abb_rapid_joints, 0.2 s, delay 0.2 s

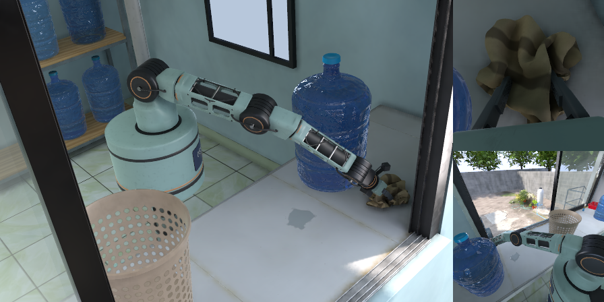R joints 20 97 17 31 30 37 -87, 837 -100 13, 49 40 -78, 64 -77 1, 60. Torso joints 266. Camera 489 -1604 1190, -11 84 -53, 99 7 -10
MoveAbsJ [20.1,97.1,17.1,30.9,30.2,37.0,-86.9], vmax, fine, tool0;
g_MoveTo 59.5;
Set_torso [266.3];

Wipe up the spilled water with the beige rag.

MoveAbsJ [19.9,97.6,17.0,30.2,30.1,37.2,-86.6], vmax, fine, tool0;
g_MoveTo 39.4;
